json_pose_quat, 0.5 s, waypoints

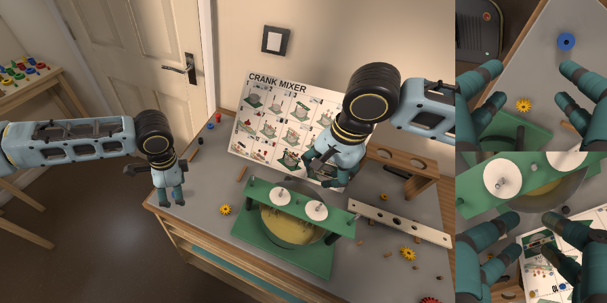R 407 -217 1095, 5 -4 -100, 75 66 1, 19, tips 19 -18 130, 19 18 130, -19 18 131, -19 -18 131. L 418 142 990, -1 0 -100, 99 15 -1, 52, tips 19 34 131, 19 -34 131, -19 -34 131, -19 34 131. Base. Head 0 50. Camera 131 0 1501, 64 0 -77, 0 -100 0
{"right": {"position": [0.407, -0.217, 1.095], "rotation": [0.030, 0.411, 0.911, -0.009], "gripper": 0.019, "thumb": [0.019, -0.018, 0.130], "index": [0.019, 0.018, 0.130], "middle": [-0.019, 0.018, 0.131], "ring": [-0.019, -0.018, 0.131]}, "left": {"position": [0.418, 0.142, 0.990], "rotation": [0.004, -0.652, -0.758, 0.001], "gripper": 0.052, "thumb": [0.019, 0.034, 0.131], "index": [0.019, -0.034, 0.131], "middle": [-0.019, -0.034, 0.131], "ring": [-0.019, 0.034, 0.131]}, "base": [0.000, 0.000, 0.000], "head": [0.002, 0.873]}

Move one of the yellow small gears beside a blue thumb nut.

{"right": {"position": [0.415, -0.334, 1.122], "rotation": [-0.001, 0.344, 0.939, 0.000], "gripper": 0.020, "thumb": [0.019, -0.019, 0.130], "middle": [-0.019, 0.017, 0.131]}, "left": {"position": [0.419, 0.023, 0.907], "rotation": [-0.002, -0.696, -0.718, 0.000], "gripper": 0.053, "index": [0.019, -0.035, 0.131], "middle": [-0.019, -0.035, 0.131]}}
